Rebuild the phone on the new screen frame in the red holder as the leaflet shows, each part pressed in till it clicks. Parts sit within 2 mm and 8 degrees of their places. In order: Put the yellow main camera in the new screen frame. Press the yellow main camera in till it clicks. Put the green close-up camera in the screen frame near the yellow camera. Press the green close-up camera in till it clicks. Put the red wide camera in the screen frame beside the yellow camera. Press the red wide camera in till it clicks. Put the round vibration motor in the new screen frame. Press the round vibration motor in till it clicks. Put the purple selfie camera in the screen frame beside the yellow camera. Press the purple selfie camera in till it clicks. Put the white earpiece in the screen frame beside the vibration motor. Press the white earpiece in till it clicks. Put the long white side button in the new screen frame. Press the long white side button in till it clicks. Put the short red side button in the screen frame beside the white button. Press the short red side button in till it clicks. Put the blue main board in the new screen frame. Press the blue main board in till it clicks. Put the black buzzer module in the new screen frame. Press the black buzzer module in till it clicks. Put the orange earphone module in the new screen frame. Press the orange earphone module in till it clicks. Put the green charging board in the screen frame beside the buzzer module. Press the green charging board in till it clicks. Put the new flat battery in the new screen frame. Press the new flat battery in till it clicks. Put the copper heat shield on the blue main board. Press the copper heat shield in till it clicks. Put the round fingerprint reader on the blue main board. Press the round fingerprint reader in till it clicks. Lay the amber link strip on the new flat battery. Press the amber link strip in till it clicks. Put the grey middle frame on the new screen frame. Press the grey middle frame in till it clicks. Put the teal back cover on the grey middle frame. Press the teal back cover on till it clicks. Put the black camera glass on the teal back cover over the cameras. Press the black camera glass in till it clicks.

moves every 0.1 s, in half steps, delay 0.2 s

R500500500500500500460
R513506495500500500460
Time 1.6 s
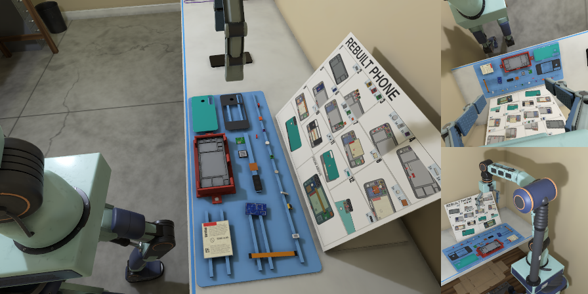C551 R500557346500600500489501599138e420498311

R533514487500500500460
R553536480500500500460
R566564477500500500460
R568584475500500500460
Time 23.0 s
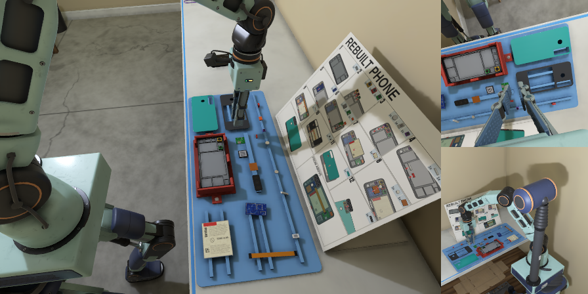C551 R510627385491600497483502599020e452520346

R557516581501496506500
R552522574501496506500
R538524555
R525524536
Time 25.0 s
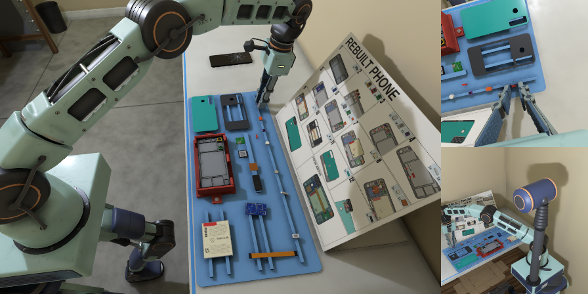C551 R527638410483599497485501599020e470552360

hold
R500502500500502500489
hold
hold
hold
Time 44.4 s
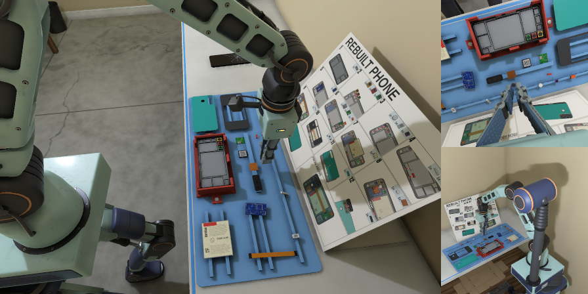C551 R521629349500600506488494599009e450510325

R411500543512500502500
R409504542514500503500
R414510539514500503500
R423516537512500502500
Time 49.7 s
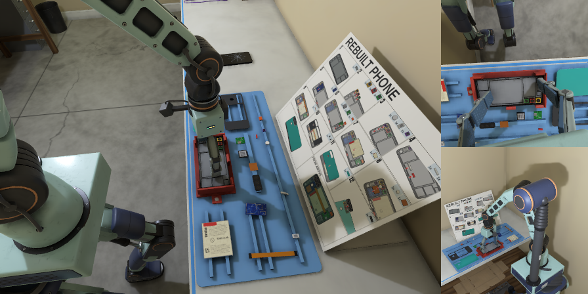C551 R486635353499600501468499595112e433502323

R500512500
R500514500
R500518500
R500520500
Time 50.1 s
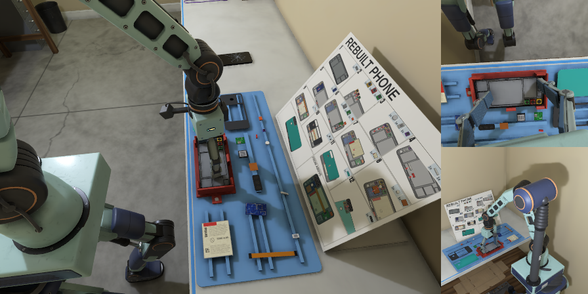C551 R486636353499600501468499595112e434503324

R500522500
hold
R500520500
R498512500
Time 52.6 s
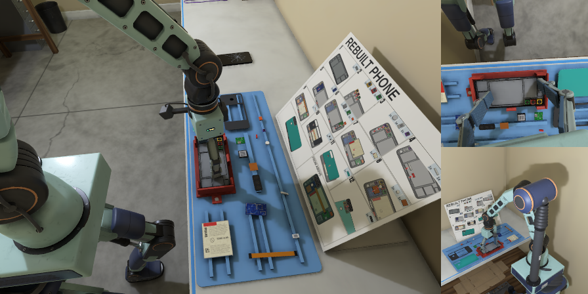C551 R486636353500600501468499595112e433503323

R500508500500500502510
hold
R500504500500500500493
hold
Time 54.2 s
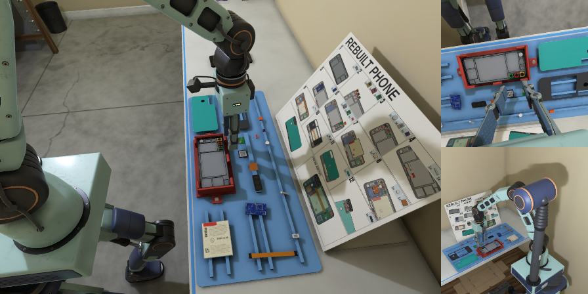C551 R503629365499600500477500597033e442507330

R576520555500512498500
R555526538
R534524523
R514514511
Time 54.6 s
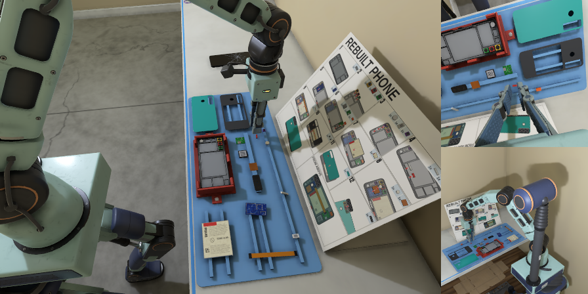C551 R523632378499600499488501599018e457521342

hold
R500500500
hold
hold
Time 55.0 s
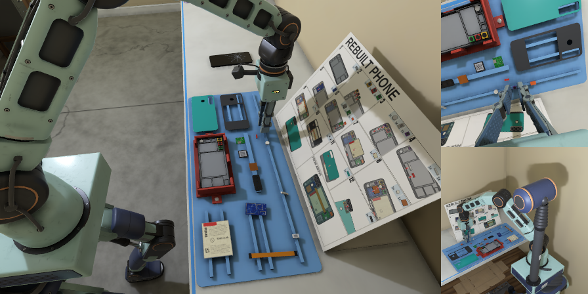C551 R526635380500600499488501599018e459523343

R500504500
R500510498
R500514498
R500512500
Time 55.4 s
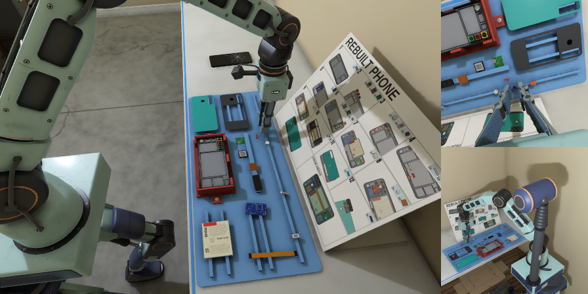C551 R526635380500600499487501599018e458523343

R500508500
R500508500
hold
hold
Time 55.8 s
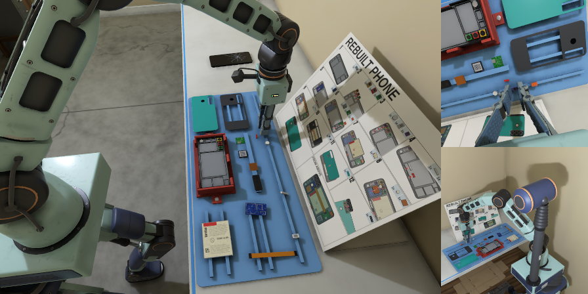C551 R526637380500600499487501599018e459524343

R500502500500500500491
hold
hold
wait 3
R500500500500500500497
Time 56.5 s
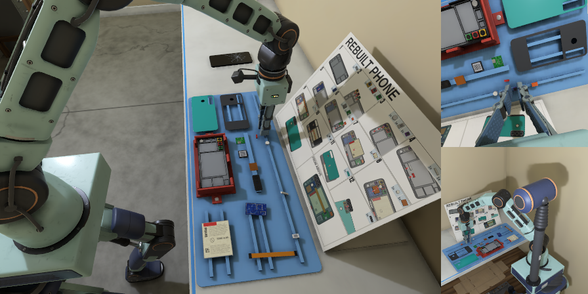C551 R526638380500600499487501599008e459524343

hold
hold
R494482499502500500500
R482462496504500501500
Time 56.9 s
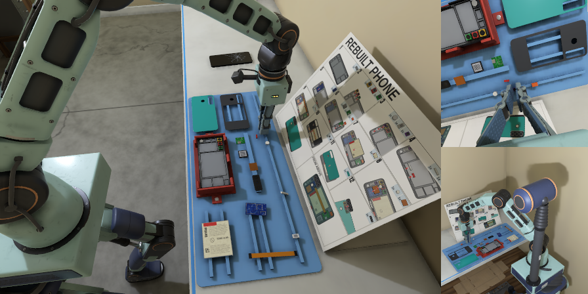C551 R526638380500600499487501599008e459524343

R452456484510500500500
R422464473516500503500
R405474466520500504500
R399486467520500504500
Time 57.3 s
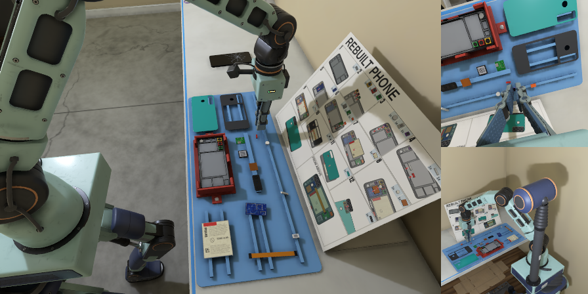C551 R519631378500600505487495599007e451514335

R399500465520502504500
R407510468518502504500
R429516477510500502500
R454518484504500503500
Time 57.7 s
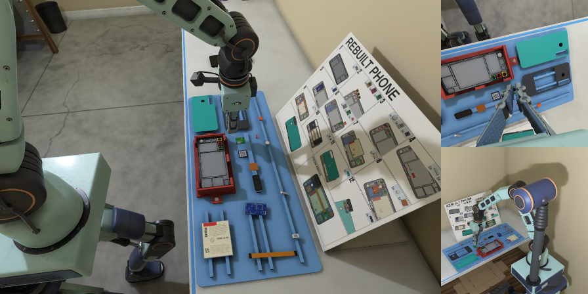C551 R500628372498598518488482598007e440505325

R477514491
hold
R500500500
hold
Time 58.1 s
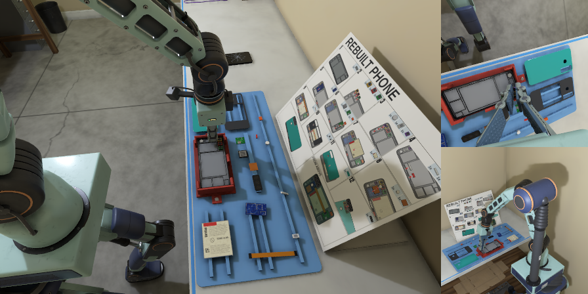C551 R489632368498597523489476597007e435503320

hold
R500504500
R500506500
R500506500500500502500
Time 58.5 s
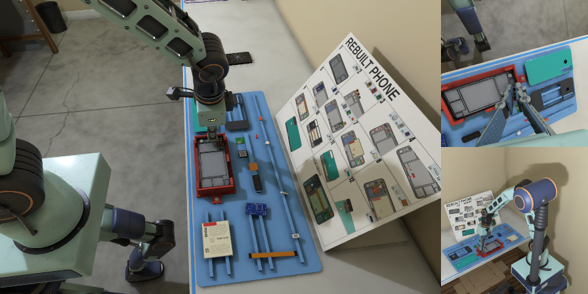C551 R489632368497597523489477597007e435503321

R500504500
R500504500
R500504500
hold
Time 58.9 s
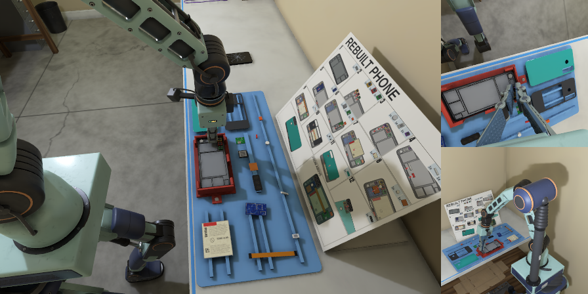C551 R489633368496597523489477597007e436503321

hold
hold
R500500500500500500505
hold
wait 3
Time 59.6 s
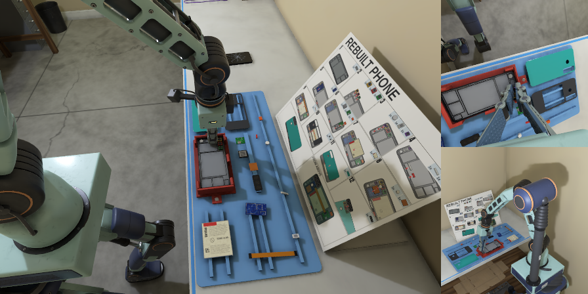C551 R489633368496597523489477597007e437503321

hold
R500498500498500500500
R502492502494500499500
R501492504484500499500
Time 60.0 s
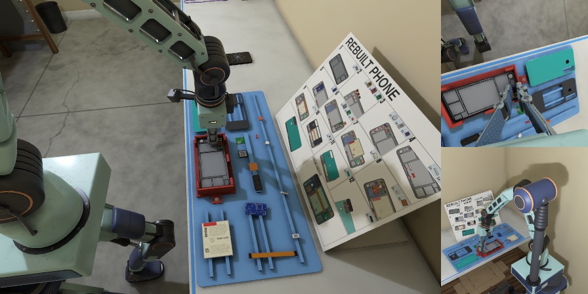C551 R489633368496597523489477597012e437503321

R501496504474500497500
R501500504472498496500
R504500503478500496500
R504500503486500497500
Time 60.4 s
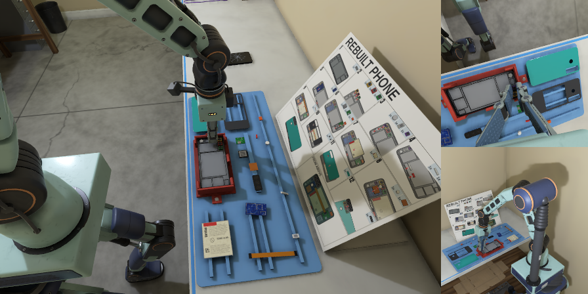C551 R489632369498600510488490599012e436504326

R500500502494500499500
R500500500498500500500
hold
hold
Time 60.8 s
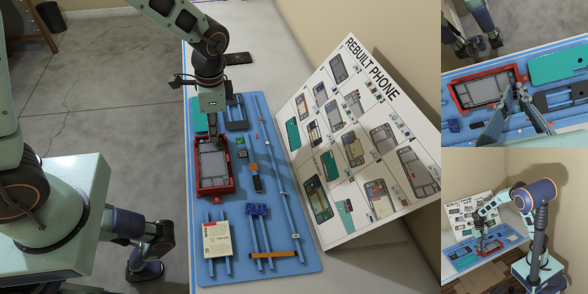C551 R489632369499600501488499599012e436505329

R500500488500500500540
R501500476500500500540
R502500472500500500540
R504500472500500500540
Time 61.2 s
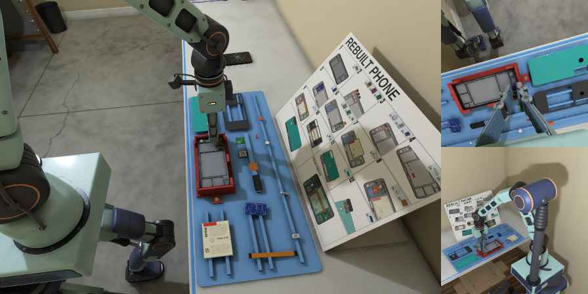C551 R489632368500600501488499599015e435505329

R504500472500500500540
R502500472500500500540
R502500472500500500540
R502500472500500500530
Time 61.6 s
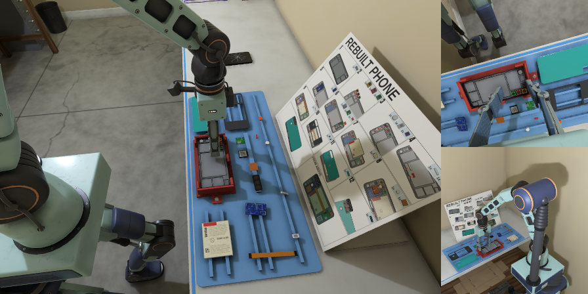C551 R490632362500600501488499599068e435504326

R504498472
R503500474
R501508484
R501516494
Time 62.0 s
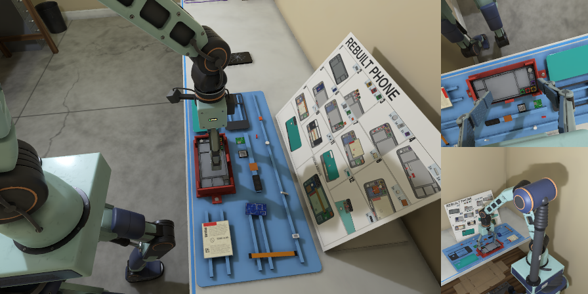C551 R490632355500600501488499599112e434502323

R500518500
R500516500
R500512500
R500512500
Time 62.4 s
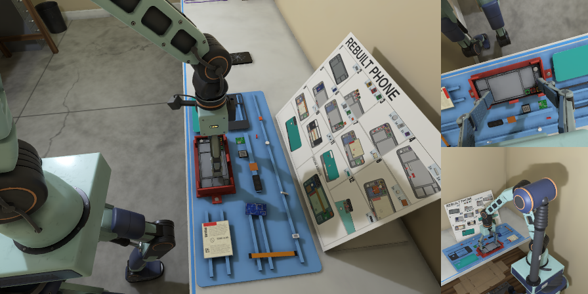C551 R490635354499600501488499599112e436503324

R500512500
R500516500
R498520498
R498522500
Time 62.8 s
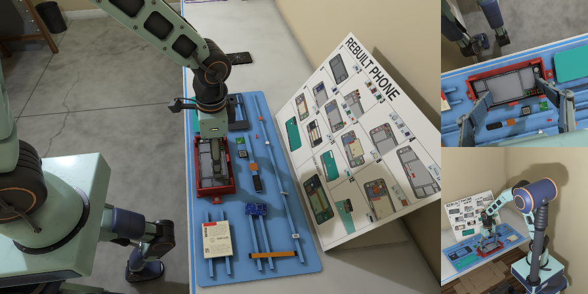C551 R491636354500600502488498599112e436504324

R498526498
R498528498
hold
R498526498498500502507
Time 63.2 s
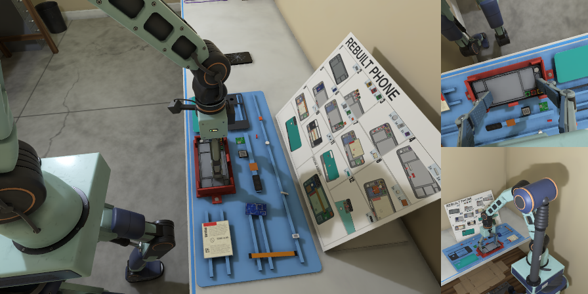C551 R491637354500600502488498599114e437504324

R498514498
R498504498
R499504496
R498504498498500502510
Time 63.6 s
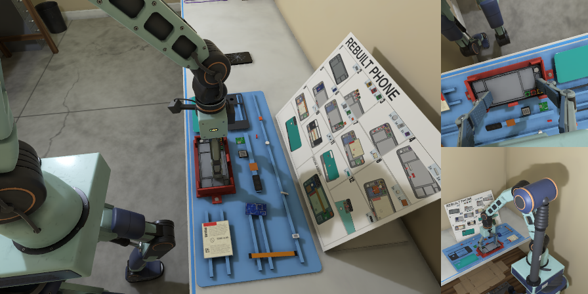C551 R491637354500600502488498599112e436504324

hold
R500502498498500500495
R500500498
hold
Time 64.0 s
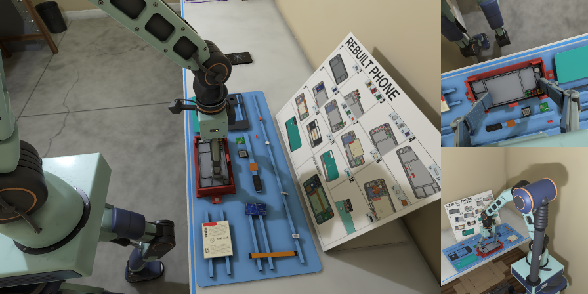C551 R490637354499600501488499599121e436504324

hold
hold
R505490495498500500460
R513474486498500500460
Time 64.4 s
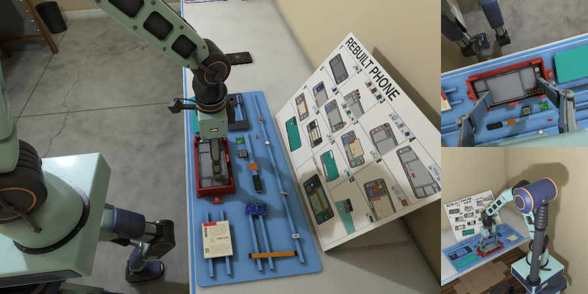C551 R491636354500600501488499599113e436504324

R534468464500500500460
R555472440500500500460
R566482426500500500460
R569488424498500500460
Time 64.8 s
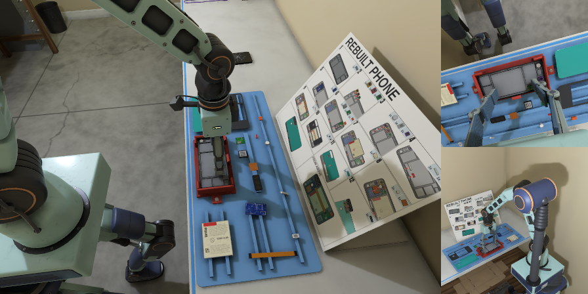C551 R495631348500600501488499599071e436503321

R569492424498500500468e532512494
R567496424
R569500424
R569502422
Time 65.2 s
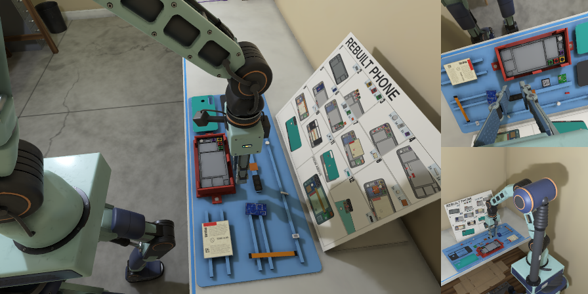C551 R508629334500600500488500599021e441504319

R569506423
R566510426
R566514426
R561518433
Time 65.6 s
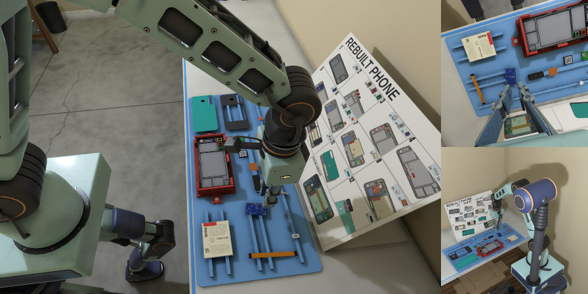C551 R525629315499600500488500599018e454511314

R546520448
R529520467
R513512484498500498500
hold
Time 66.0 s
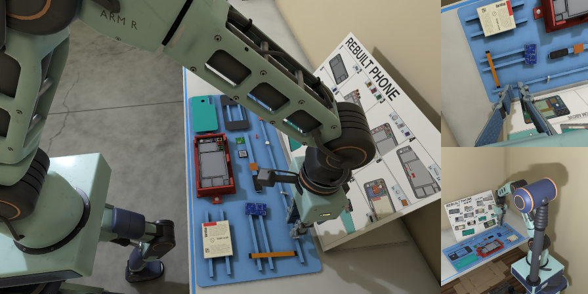C551 R535633303499600500488500599018e462516311

R500500502
hold
hold
hold
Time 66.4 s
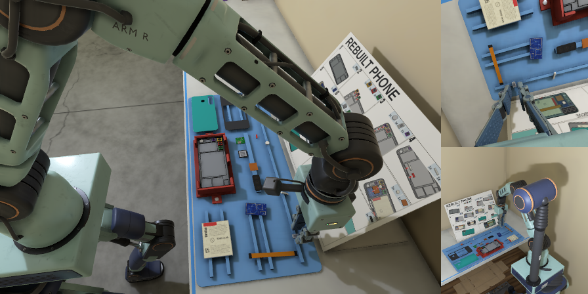C551 R537634301500600499488501599018e463517311

R500502500
R500508500
R500512500
R500512500
R500510500
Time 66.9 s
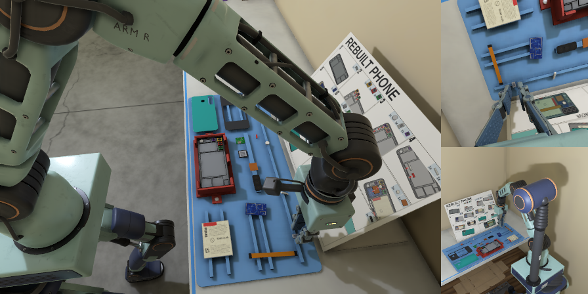C551 R537635301500600499488501599018e464517311

R500510500
R500508500
hold
hold
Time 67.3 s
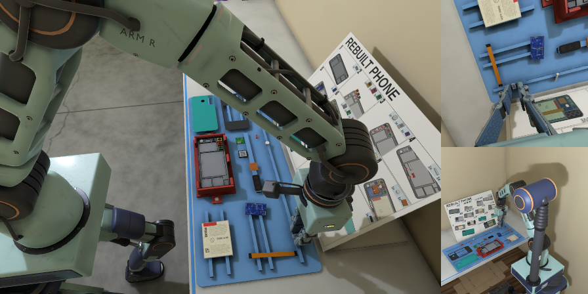C551 R537637301500600499488501599018e465518311

R500504500500500500491
hold
hold
hold
R500502500500500500497
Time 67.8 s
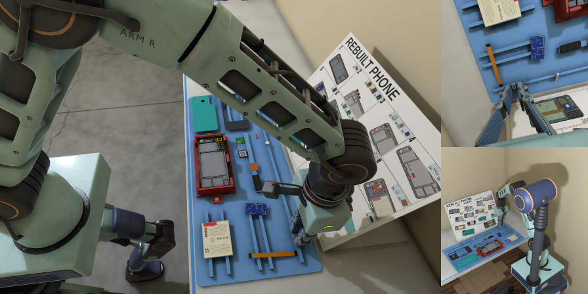C551 R537637301500600499488501599011e465518311

hold
hold
R495484505
R488468516502500500500
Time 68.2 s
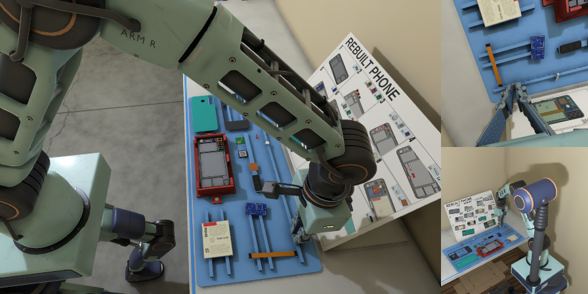C551 R537638301500600499488501599008e465518311

R469460541504500501500
R452466564508500502500
R441474578510500502500
R436482581510500502500
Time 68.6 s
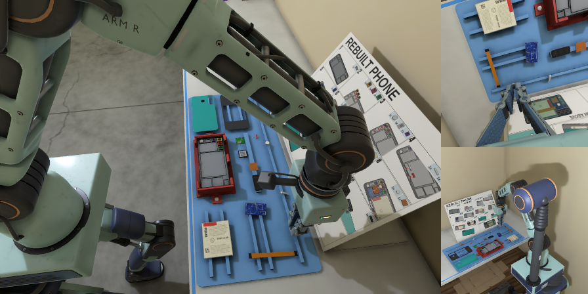C551 R534632305500600501488499599007e460514311

R436490583510500502500
R435492585510500502500
R435494585510500502500
R435496585510500502500
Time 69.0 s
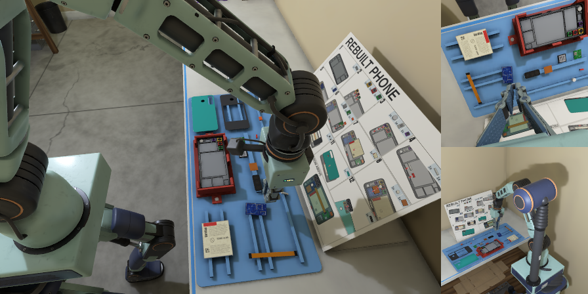C551 R521628322500600508488492599007e449508314

R436500581510500502500
R436502583510500502500
R436504583509500504500
R438506583509500504500
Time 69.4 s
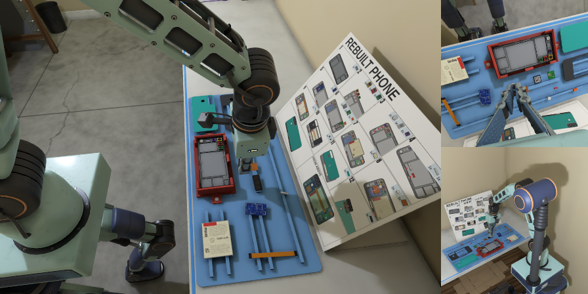C551 R507627341499599514488486598007e440504316

R438512583510500502500
R442514574508500502500
R456516556506500501500
R472514537
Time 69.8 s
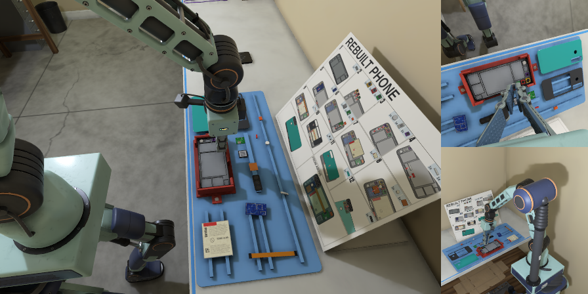C551 R493629359498598521489479597007e435502318

R486510518
hold
hold
hold
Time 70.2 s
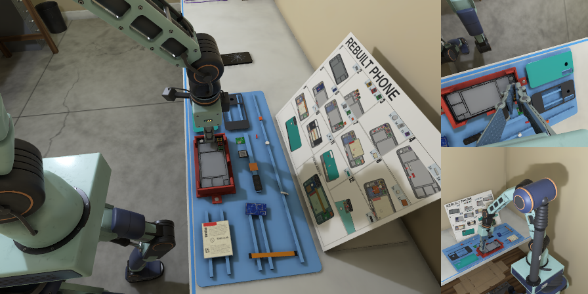C551 R486632368497597523489477597007e434502320

hold
R502502498
R502504498
R502506500
hold
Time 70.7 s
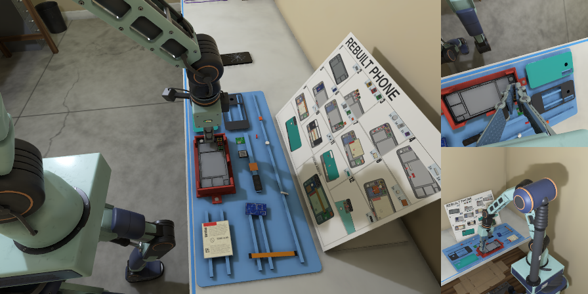C551 R487632368497597523489476597007e434502320

R500504500
hold
R498502500
hold
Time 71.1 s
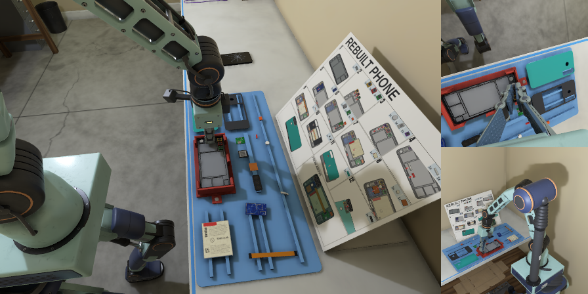C551 R487633368497597523489476597007e435503320

hold
hold
R500500500500500500505
hold
